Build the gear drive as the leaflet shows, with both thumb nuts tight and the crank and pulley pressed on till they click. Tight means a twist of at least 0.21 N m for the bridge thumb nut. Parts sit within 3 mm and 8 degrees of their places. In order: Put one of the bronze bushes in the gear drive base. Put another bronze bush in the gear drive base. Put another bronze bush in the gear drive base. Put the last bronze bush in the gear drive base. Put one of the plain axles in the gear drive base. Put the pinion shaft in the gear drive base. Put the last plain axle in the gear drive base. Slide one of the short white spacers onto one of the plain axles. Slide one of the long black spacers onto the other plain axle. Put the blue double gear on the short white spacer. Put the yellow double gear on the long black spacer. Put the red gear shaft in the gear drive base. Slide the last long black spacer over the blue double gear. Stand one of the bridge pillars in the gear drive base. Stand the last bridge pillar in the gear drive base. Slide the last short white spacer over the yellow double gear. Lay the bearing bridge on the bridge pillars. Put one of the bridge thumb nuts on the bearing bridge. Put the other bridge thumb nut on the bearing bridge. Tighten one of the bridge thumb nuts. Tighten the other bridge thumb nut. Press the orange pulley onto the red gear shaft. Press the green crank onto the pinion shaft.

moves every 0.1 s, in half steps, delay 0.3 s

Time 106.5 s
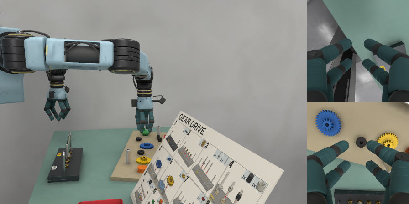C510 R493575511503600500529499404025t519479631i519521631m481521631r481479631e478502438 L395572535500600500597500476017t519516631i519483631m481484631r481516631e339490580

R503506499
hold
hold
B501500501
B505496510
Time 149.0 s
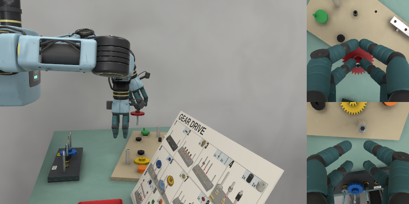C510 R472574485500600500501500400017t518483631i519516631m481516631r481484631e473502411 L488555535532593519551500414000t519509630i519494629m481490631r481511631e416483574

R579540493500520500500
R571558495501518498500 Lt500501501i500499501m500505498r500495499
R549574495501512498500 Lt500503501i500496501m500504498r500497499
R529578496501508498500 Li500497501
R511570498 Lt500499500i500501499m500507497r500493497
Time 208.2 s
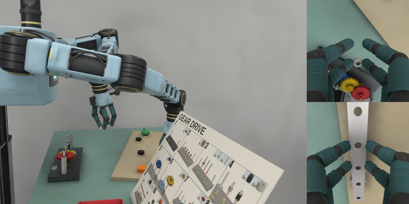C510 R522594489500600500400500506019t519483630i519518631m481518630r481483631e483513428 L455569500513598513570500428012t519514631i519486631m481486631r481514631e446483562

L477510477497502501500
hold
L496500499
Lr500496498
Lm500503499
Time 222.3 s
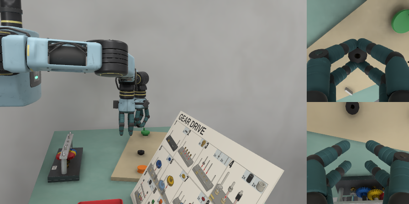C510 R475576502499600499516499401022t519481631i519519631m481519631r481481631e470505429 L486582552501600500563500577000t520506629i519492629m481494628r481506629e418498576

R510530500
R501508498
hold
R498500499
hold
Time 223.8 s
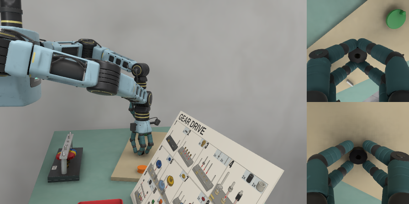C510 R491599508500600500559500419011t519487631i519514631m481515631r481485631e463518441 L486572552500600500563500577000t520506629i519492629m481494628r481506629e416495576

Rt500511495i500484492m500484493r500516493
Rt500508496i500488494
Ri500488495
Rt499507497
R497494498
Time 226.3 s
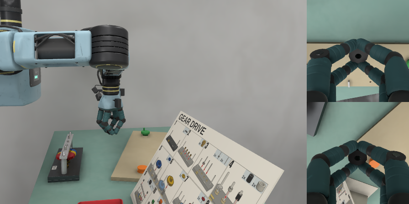C510 R462568476501600501567499575000t519493629i519507629m481508629r481492629e473497402 L457567523501600501502499600000t520504628i519494629m481494628r481506629e411488579

R463522458499434502500 Li500505498m500505498r500493497
R475520473499460502500 L498498499499500502500t499500500i500504499m500503499r500494498
R487510487499480502500 L498498499t499501501i500502500m500501500r500496499
Lt499502501i500501500m500499500r500498499
R498500499 Lt499503501i500499500m500499500r500499500
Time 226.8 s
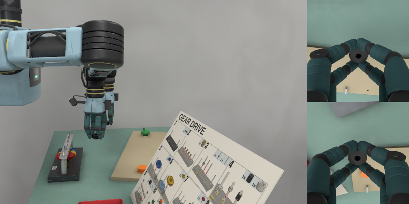C510 R452570464501600501506499600000t519493629i519507629m481508629r481492629e471496392 L453571518500600500492500600000t520504629i519494629m481494629r481507629e413489578

Li500499500m500499501
Lm500498501r500501500
Lt499503501i500498501
Lr500501500 B496498504
B486492516
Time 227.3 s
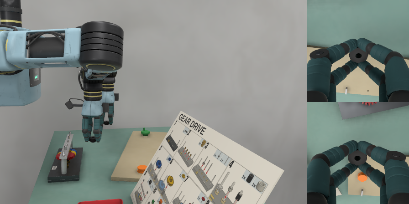C510 R451571462500600500498500600000t519493629i519507629m481508629r481492629e471497391 L453571518499600500492500600000t520506629i519493630m481493629r481507630e413489578

Lt499500501i500499500r500497500 B473484533
Lt499499500i500502499m500502499r500495499 B462477548
Li500503499m500503499r500495498 B455472556
L494496494501500498500i500502500m500502500 B453471556
Li500501500m500501500r500498499 B458475550
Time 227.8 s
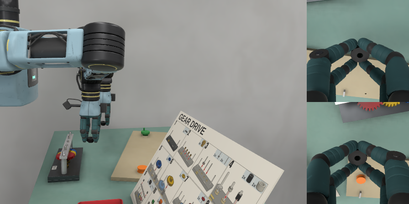C510 R447572462499600500493500600000t519493629i519507629m481508629r481492629e470497391 L447572518499600499488500599000t520507630i519491630m481491630r481510631e403489575

R506502502500500500500 Lm500499500 B469482538
Lt499500501i500500499r500499500 B483490521
L506504506t499501501
hold
Li500500501
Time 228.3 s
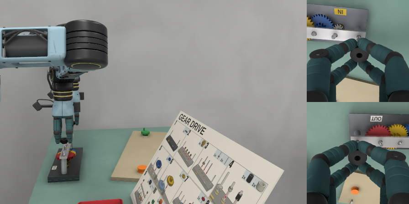C510 R427571455500600500475500597000t519493629i519507629m481508629r481492629e464497391 L417570510500600500470500595000t520506630i519491631m481491630r481509631e366489560

Lt498503500r500500499
hold
hold
Lt499499501r500498500
R500500500 Lt499498499i500503498m500503499r500496499
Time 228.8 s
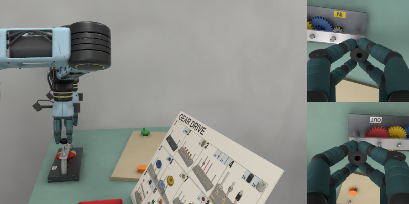C510 R428571456500600500474500597000t519493629i519507629m481508629r481492629e464497392 L416571511500600500469500595000t520507630i519491631m481491630r481509631e363489559

Lt499495498i500505497m500505498r500493498
Lt499497499i500504498m500503499r500496499
Li500502499m500501500r500498499
Lt499499500
R498502499 L498502499i500501500m500500501r500499500
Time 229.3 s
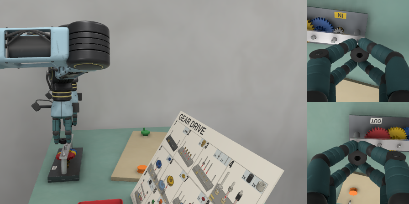C510 R427571456500600500474500597000t519493629i519507629m481508629r481492629e464497391 L416571510500600500469500595001t520508630i519491631m481492630r481508630e363489559

R499514497498500499500 L499512497
R501524496 L501524496t499500500i500501500
R501530496498500499500 L502530494498500499500m500499500r500499500
R501528496 L501530496
R499524497 L499522497
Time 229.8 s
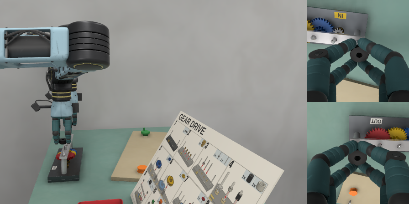C510 R427572455500600500474500597000t519493629i519507629m481508629r481492629e464497392 L416572510500600500469500595001t520507630i519490631m481491631r481508631e364490559

R498516499 L498516499
R498512499 L498512499r500500499
R498510499 L498510499
R498512499 L498510499i500501500
R498512499 L498510499
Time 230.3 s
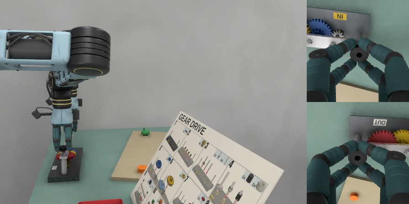C510 R428578455501600499474501597000t519493629i519507629m481508629r481492629e464500393 L416577510500600499469501595001t520507631i519490631m481490631r481508631e365492559

hold
hold
hold
R498500499500548500500 L498500499501548498500
R499500497502596501500 L500500500501596498500e504494498
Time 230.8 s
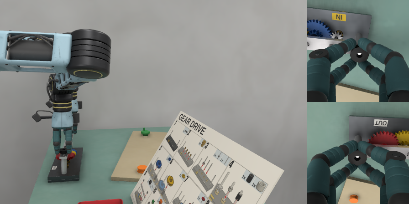C510 R428580455501600499474501597000t519493629i519507629m481508629r481492629e464501393 L416580510500600499469501595001t520507631i519490631m481490631r481508630e366493558

R498500496503632499500 L500502500501632498500
R498500496503642499500 L500500500502642501500
R497500498500644500500 L500500500502644501500
R497500498500644500500 L501500498500644500500e504494498
R497500498500644500500e500516493 L501500498501644498500
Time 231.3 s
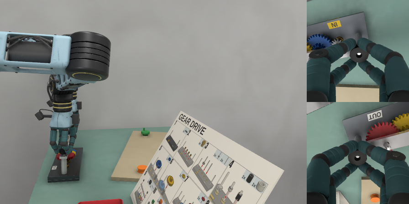C510 R428580455500600499517500598000t519493629i519506629m481508629r481492629e464503392 L416580510500600499512501599001t520507630i519489631m481490631r481508630e366493558

R497500498501644498500 L501500498499644497500
R497500498500644500500 L501500498501644498500
R497500498500644500500 L502500497500644500500e508496496
R497500498502644501500 L502500497500644500500
R497500498501644498500 L502500497500644500500
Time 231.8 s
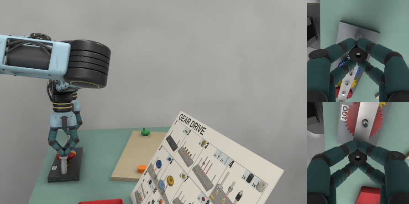C510 R428580455500600500595500532000t519493629i519507629m481508629r481493629e464507390 L416580510500600500593500537001t520506630i519489632m481490631r481507630e367492558

R497500498501644498500 L502500497498644499500e505496496
R497500498500644500500e497518498 L502500497498644499500
R498500499500644500500 L501500498498644499500
R498500499500644500500 L501500498501644498500
R498500499500644500500 L501500498501644498500
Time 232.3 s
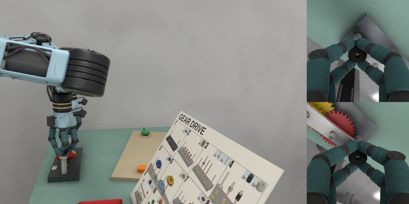C510 R428580455500600500573500432000t519493629i519507630m481508629r481493629e463512389 L416580510500600500577500436000t520505630i519488632m481489631r481507630e367491558

R497502501500644500500 L502500497500644500500e508496496
R498500499500644500500 L502500497498644499500
R498500499500644500500 L502500497498644499500
R498500499500644500500 L502500497498644499500e505498496
R498502499500644500500 L501500496500644500500
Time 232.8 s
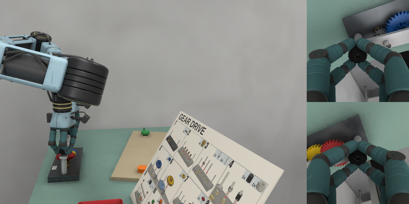C510 R428580455500600500475500403000t519493629i519507630m481508629r481493629e462516387 L416580510500600500480500402000t520505630i519489632m481490631r481508630e368490557

R498502499500644500500e494520498 L501500496500644500500
R498500499500644500500 L501500496500644500500
R498500499500644500500 L501500496500644500500e504494498
R498500499500636500500 L499500497500636500500
R498502499500596500500 L499500497500598500500
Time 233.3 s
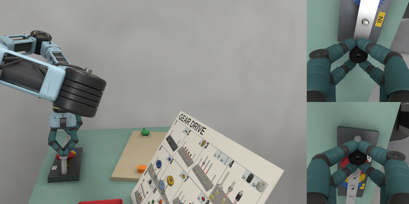C510 R428580455500600500403500476000t519493629i519507629m481508629r481493629e461522386 L416580510500600500404500471000t520506630i519490631m481490631r481509630e368489557

hold
R498500499500516500500
hold
hold
Rt499506498i500490495m500490496r500509496 Lr500498500
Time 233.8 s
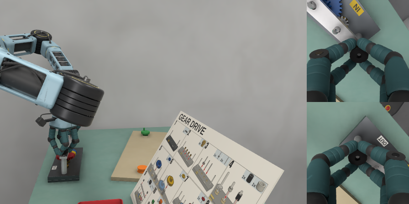C510 R428580455500600500418500557000t519493629i519506629m481508629r481493629e459526386 L416580510500600500415500553000t520506630i519490631m481490631r481510631e368489557

Rt499502499i500495497m500494497r500505497 Lt499504501i500498500m500498500r500501500
Rt499495500i500504500m500503500r500496500 Lt499508501i500494500m500495500r500505500
Rt499490502i500511502m500509502r500491502 Lt499511501i500492500m500493500r500507500
Rt499490502i500511502m500510502r500490502 Lt499510501m500494500r500507500
Rt500492501i500511501m500509501r500490502 Lt499507500r500506500
Rt500497500i500505500m500504500r500495501 Lt499502500r500503500
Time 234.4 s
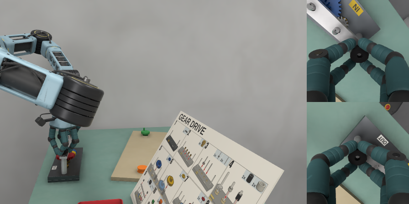C510 R428580455500600500419500558000t519492630i519508629m481509629r481491629e459526385 L417580510500600500415500553004t520509630i519488631m481488631r481511631e368489557

Ri500501500m500501500r500499500 Lr500501500
Rt500501500m500499500 Lt500499500
hold
R498500499500492500500 L498500499500492500500
R498500499500452500500 L498500499500452500500
R498500499500408500500 L498500499500406500500
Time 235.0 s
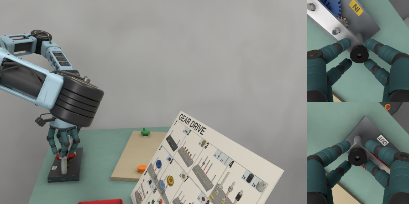C510 R428581455500600500419500558021t519482631i519519631m481518631r481481631e459526385 L417580510500600500415500553020t518518631i519482631m481482631r481519631e368489557

R498500499501374498500 L498500499500372500500e499500502
R498500499501362498500 L498500499500360500500
R498498499500358500500 L497500498500356500500
R498498499500358500500e510470507 L497500498500356500500e500502500
R498498499500358500500 L498500499500354500500
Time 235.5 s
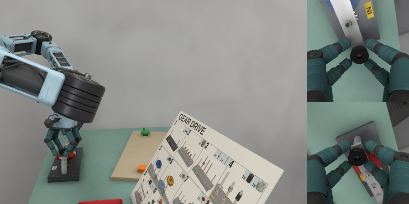C510 R428581455500600500400500508020t519482631i519518631m481518631r481481631e460524386 L417580510500600500400500502020t518518631i519482631m481482631r481519631e368490557

R498498499500358500500 L498498499500354500500
R498498499500358500500 L498498499500354500500
R499500497500358500500 L498500499500356500500e499502502
R498500499500358500500 L498500499500356500500
R498500499500358500500 L498500499502356501500
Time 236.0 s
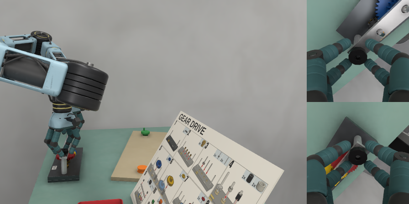C510 R428581455500600500445500417020t519482631i519518631m481518631r481481631e462518387 L417580510500600500452499412020t518518631i519482631m481482631r481519631e368490557

R498498499500358500500e506474506 L498498499502356501500
R498498499502358501500 L498498499502356501500
R498498499502358501500 L498500499501354498500e499502502
R498500499500358500500 L497500498501354498500
R499500497500358500500 L497500498500354500500
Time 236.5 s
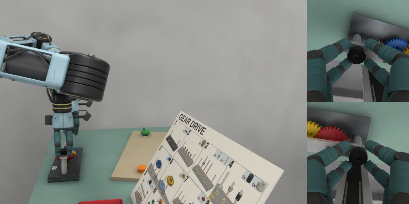C510 R428581455500600500546500411020t519482631i519518631m481518631r481481631e463514389 L417580510500600500555500416020t518518631i519482631m481482631r481519631e368491557

R498500499500358500500 L498500499500356500500e499504502
R498498499500358500500 L500500500500356500500
R498498499500358500500 L500498500500356500500
R498498499500358500500e503476507 L499498497500356500500e504504498
R498500499500358500500 L498500499500354500500
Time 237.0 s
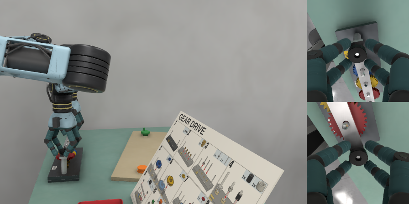C510 R428581455500600500600500497020t519482631i519518631m481518631r481481631e464509390 L416581510500600500600500510020t518518631i519482631m481482631r481519631e367492558

R498500499500358500500 L497500498500354500500
R498500499499358502500t500505500i500495500m500495500r500505500 L498500499500354500500t500495500i500506500m500505500r500496500e499506502
R500498500499358502500 L498500499499356502500
R499498497500366500500t500505500i500495500r500505500 L498500499500364500500t500495500i500506500r500496500
R499498497500404500500t500504500i500495500m500495500r500505500 L498500499500404500500t500500499i500504500m500505500r500496500
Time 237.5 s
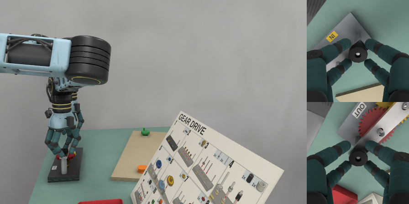C510 R428581455500600500551500586020t519482631i519518631m481518631r481482631e464504391 L416581510500600500538500593020t518518631i519482631m481482631r481519631e367493558

Rt500502499i500497499m500497499r500503499 L499498497500450500500i500501499r500496500
R498500499t500505498i500493497m500492497r500508497 Lt500499499i500501499m500501500r500498500
R498500499500506500500t500508496i500488494m500487494r500513494 L499498497500506500500t500494499i500506498m500504498r500496498
R498500499500548500500 L498500499500548500500t500492498i500510497m500507497r500493497e504492498
R498498499500594500500t500504498i500493497m500491496r500509496 L498500499500594500500t500494499i500507498m500505498r500495498
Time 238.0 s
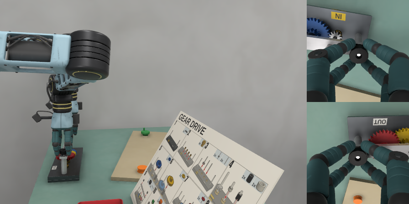C510 R428581455500600500480500598006t519489631i519512631m481512631r481488631e464502392 L416581510500600500464500593010t519515631i519489631m481489631r481512631e366495558

R498498499500630500500t500503499i500494498 L498498499500630500500t500495498i500508497m500504498r500495498
R498498499500642500500t500504499i500492497m500490496r500510496e500514493 L499498497500642500500t500495498i500509496m500505497r500494497e504492498
R498498499500644500500t500505498i500491496m500489495r500512495 L501498498500646500500t500494498i500511495m500507497r500492497
R498498499501644498500t499506497i500489495m500487494r500513494 L501498498498646499500t500493497i500513494m500508496r500491496
R498498499501646498500 L501498498499646497500t499492497i500514493m500508496r500490496e501494498
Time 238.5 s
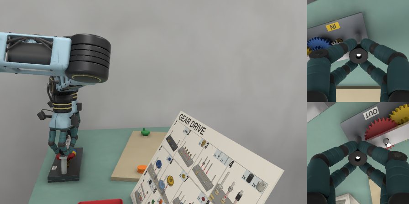C510 R428581455500600500533500594000t519493629i519507629m481509630r481490630e464504392 L416581510500600500518500598004t519511630i519491631m481493629r481510630e367494558

R497498498501646498500i500490495 L501498498499644497500i500515493m500509496
R498498499500646500500 L501498498501646498500t499493497r500491496
R497498498500646500500e499514494 L501498498501646498500e505492496
R498498499500646500500 L501498498501646498500
R497498498501644498500 L502498497500644500500
